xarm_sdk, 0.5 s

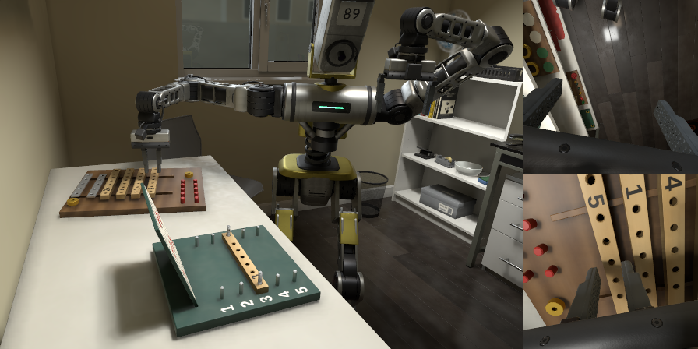R 188 -549 76, 0 0 -100, 23 -97 0, 27. L 306 153 321, 0 0 -100, 0 100 0, 110. Base. Camera 1288 -175 486, -94 -3 -35, -4 100 4
right.set_servo_cartesian([187.7, -548.8, 76.4, 180.0, 0.0, 13.3])
right.set_gripper_position(207)
left.set_servo_cartesian([306.0, 152.6, 321.3, -179.9, 0.0, -179.9])
left.set_gripper_position(850)
base.move(0.0, 0.0, 0.0)

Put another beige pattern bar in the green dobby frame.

right.set_servo_cartesian([188.0, -549.9, 61.9, 179.9, 0.2, 13.3])
right.set_gripper_position(246)
left.set_servo_cartesian([306.1, 152.6, 321.2, -179.9, 0.0, -179.9])
base.move(-0.2, 0.0, 0.0)
